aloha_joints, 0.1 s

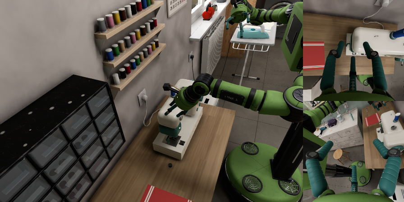R joints 51 57 -29 128 123 -66 142, 353 -62 528, -6 91 -41, 99 11 10, 102. L joints 55 67 -50 84 79 -59 -145, 601 409 332, 56 -17 -81, 28 -88 38, 55. Torso joints 867. Camera 427 1023 913, 31 -71 -63, -94 -32 -11
[0.953, 1.163, -0.875, 1.475, 1.382, -1.035, -2.524, 0.54, 0.888, 0.987, -0.511, 2.229, 2.145, -1.149, 2.484, 1.00, 0.867]

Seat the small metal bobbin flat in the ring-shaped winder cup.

[0.884, 1.177, -0.859, 1.348, 1.524, -0.955, -2.505, 0.54, 0.888, 0.986, -0.512, 2.228, 2.145, -1.150, 2.484, 1.00, 0.866]
